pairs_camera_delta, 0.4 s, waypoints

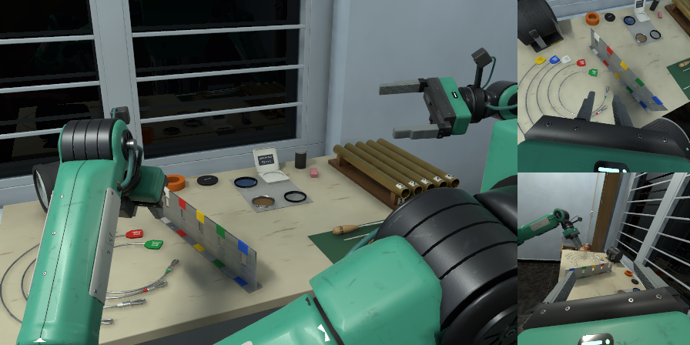R 243 -114 894, -100 7 2, -4 -74 68, 110. L -187 61 809, 9 45 89, 99 9 -14, 34. Camera 528, 0 -92 -40

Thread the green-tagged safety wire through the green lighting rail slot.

R: position x=+0 y=+0 z=+1 rotation rx=+0.0 ry=-0.1 rz=+0.1 | L: position x=+17 y=+81 z=+66 rotation rx=-10.6 ry=+6.9 rz=+4.1
